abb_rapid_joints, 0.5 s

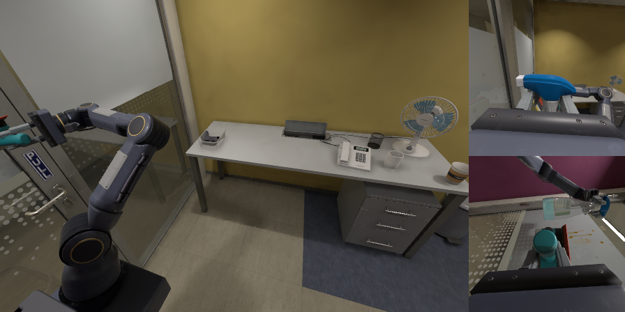R joints -57 -33 -69 99 40 79 0, 353 -295 1348, 37 93 0, 0 -1 100, 30. L joints 11 38 94 62 -9 53 145, 386 -90 1572, -2 -100 -2, -100 2 -6, 46. Torso joints 581. Base. Camera -454 -57 1607, 30 -76 -58, -94 -33 -6
T_ROB_R: MoveAbsJ [-57.5,-32.6,-68.7,98.6,40.3,79.0,0.2], vmax, fine, tool0;
T_ROB_R: g_MoveTo 30.2;
T_ROB_L: MoveAbsJ [11.2,38.0,94.5,62.1,-9.5,52.6,144.8], vmax, fine, tool0;
T_ROB_L: g_MoveTo 45.9;
Set_torso [580.8];
Set_base [0.0,0.0,0.0];

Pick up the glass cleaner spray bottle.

T_ROB_R: MoveAbsJ [-57.5,-32.8,-68.7,98.7,40.4,78.9,0.0], vmax, fine, tool0;
T_ROB_R: g_MoveTo 0.0;
T_ROB_L: MoveAbsJ [11.3,37.9,94.5,61.9,-9.4,52.8,144.9], vmax, fine, tool0;
T_ROB_L: g_MoveTo 36.4;
